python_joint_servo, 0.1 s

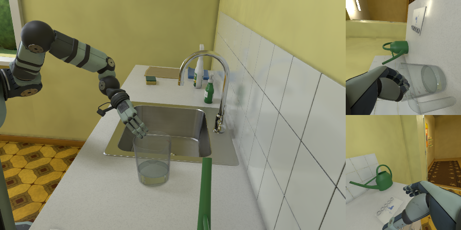R joints 149 42 79 132 65 12 60, 465 -67 1218, 45 74 -50, 85 -53 -3, 81, tips 13 -10 103, 18 89 104, 3 90 105, -11 90 102. L joints 134 -5 -63 115 -69 28 -62, 530 413 1050, 49 44 -75, -81 54 -22, 0, tips 17 -43 99, 16 -56 104, 4 -51 105, -10 -48 100. Torso joints 703. Camera 1163 -70 1487, -65 64 -42, 68 73 7
right.servo_j([2.601, 0.737, 1.372, 2.298, 1.137, 0.210, 1.049])
right.gripper.move(0.081)
right.move_thumb(0.013, -0.010, 0.103)
right.move_index(0.018, 0.089, 0.104)
right.move_middle(0.003, 0.090, 0.105)
right.move_ring(-0.011, 0.090, 0.102)
left.servo_j([2.342, -0.096, -1.099, 2.003, -1.208, 0.497, -1.084])
left.gripper.move(0.000)
left.move_thumb(0.017, -0.043, 0.099)
left.move_index(0.016, -0.056, 0.104)
left.move_middle(0.004, -0.051, 0.105)
left.move_ring(-0.010, -0.048, 0.100)
torso.move(0.703)

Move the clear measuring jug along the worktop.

right.servo_j([2.603, 0.738, 1.373, 2.299, 1.137, 0.209, 1.050])
left.servo_j([2.345, -0.094, -1.102, 2.000, -1.213, 0.489, -1.088])
left.move_thumb(0.016, -0.042, 0.099)
left.move_index(0.017, -0.057, 0.105)
left.move_middle(0.005, -0.052, 0.105)
left.move_ring(-0.010, -0.050, 0.100)
